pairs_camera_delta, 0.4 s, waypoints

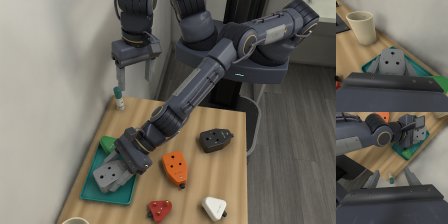R -88 -84 714, -11 72 69, -80 35 -48, 72. L -165 179 729, -72 70 5, -57 -62 54, 60. Camera 708, 0 -65 -76

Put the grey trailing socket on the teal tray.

R: position x=+0 y=+0 z=+0 rotation rx=+0.0 ry=-0.1 rz=+0.0 | L: position x=+2 y=+1 z=+1 grip=-10
